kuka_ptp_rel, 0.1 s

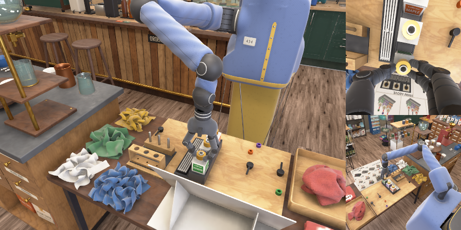R joints 106 23 -114 95 -70 13 63, 809 -60 140, 1 3 -100, -15 99 2, 27, tips 0 -28 176, 15 23 178, -15 20 177. Torso joints 644. Base. Camera 1486 166 803, -74 -38 -56, -45 89 -1

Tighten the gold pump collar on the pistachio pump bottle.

PTP_REL {A1 -0.72, A2 0.25, A3 1.16, A4 0.06, A5 -0.98, A6 -0.93, A7 10.03}
GRIP(12.3)
